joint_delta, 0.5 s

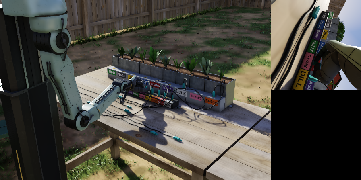R joints -86 6 99 4 -33 -77, 152 651 46, 60 69 -40, -74 67 4, 0, tips 17 41 127, 25 66 132, 8 54 75, -14 52 67. Torso joints 640. Base. Camera 981 -863 760, -48 79 -38, 86 51 -3

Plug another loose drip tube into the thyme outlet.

R500499516497473502502t500499500i500501500m500500500r500500500 B500500500
